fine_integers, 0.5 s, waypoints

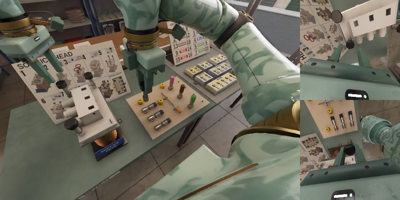R 369 -166 286, 0 -1 -100, -100 0 0, 30. L 573 52 289, 0 0 -100, -86 51 0, 46. Base. Camera 150 -42 517, 54 -35 -76, -54 -84 0
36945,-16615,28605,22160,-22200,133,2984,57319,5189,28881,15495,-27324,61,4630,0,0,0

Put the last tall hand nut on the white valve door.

38205,-4858,27656,22111,-22360,97,0,57306,5185,28883,15494,-27322,71,4630,8,8,1
